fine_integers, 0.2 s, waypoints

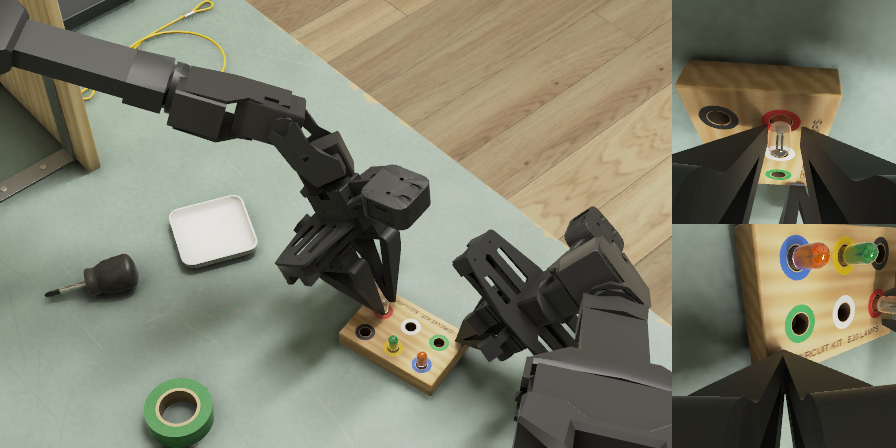R 418 -156 28, -9 58 -81, -9 81 58, 0. L 391 -75 36, 5 -53 -84, 99 12 -1, 16. Camera -96 -501 893, 46 46 -76, 69 -73 -2
41773,-15614,2832,1747,-29333,-9391,0,39092,-7502,3593,17748,20068,-5306,1582

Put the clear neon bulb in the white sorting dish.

41772,-15617,2848,1742,-29324,-9397,0,39121,-7548,3618,17726,20055,-5311,1283
